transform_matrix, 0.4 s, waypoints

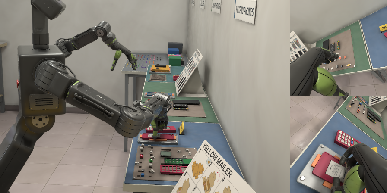R 495 -55 897, -5 3 -100, 37 93 1, 19, tips 16 22 107, 17 68 108, 6 45 62, -10 43 56, -22 42 51. L 448 304 1145, 0 0 -100, -100 0 0, 96, tips 15 12 123, 21 -106 124, 4 -106 125, -13 -107 122, -28 -104 102. Base. Camera -83 -1639 1505, 31 92 -24, 95 -31 3
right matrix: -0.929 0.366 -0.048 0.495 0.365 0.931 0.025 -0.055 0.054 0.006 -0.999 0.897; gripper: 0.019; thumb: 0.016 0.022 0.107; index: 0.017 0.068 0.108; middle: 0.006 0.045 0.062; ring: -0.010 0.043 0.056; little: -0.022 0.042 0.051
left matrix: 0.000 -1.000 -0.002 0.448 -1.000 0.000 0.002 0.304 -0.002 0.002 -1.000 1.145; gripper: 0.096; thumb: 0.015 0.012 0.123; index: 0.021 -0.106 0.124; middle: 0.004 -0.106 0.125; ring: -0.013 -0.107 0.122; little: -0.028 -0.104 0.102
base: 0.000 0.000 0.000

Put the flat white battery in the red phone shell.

right matrix: -0.932 0.358 -0.049 0.494 0.357 0.934 0.026 -0.052 0.055 0.006 -0.998 0.896; gripper: 0.024; thumb: 0.015 0.018 0.107; index: 0.016 0.072 0.108; ring: -0.010 0.042 0.056; little: -0.021 0.041 0.051
left matrix: 0.000 -1.000 -0.001 0.448 -1.000 0.000 0.001 0.305 -0.001 0.001 -1.000 1.144
